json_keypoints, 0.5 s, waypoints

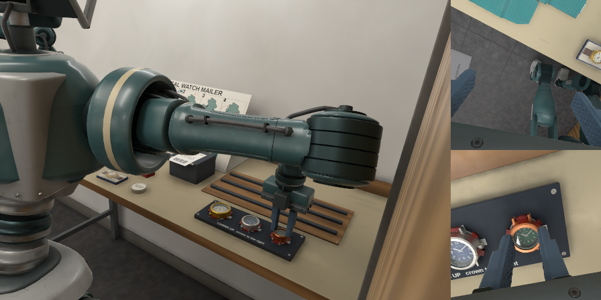R 259 -461 42, 1 0 -100, -26 -96 0, 27. L 341 294 224, 0 0 -100, 0 -100 0, 110. Base. Camera -388 -502 486, 89 27 -37, 32 -95 7
{"right": {"points": [258.8, -461.2, 162.5, 265.7, -438.1, 42.6, 253.3, -483.8, 42.4]}, "left": {"points": [341.0, 293.9, 344.5, 341.1, 228.8, 224.5, 341.1, 358.8, 224.4]}, "base": [0.0, 0.0, 0.000]}

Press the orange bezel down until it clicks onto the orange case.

{"right": {"points": [259.0, -461.8, 146.4, 265.3, -438.1, 26.6, 252.9, -483.8, 26.2]}, "left": {"points": [341.7, 292.9, 344.4, 341.7, 227.9, 224.4, 341.7, 357.9, 224.5]}, "base": [0.1, 0.0, 0.000]}
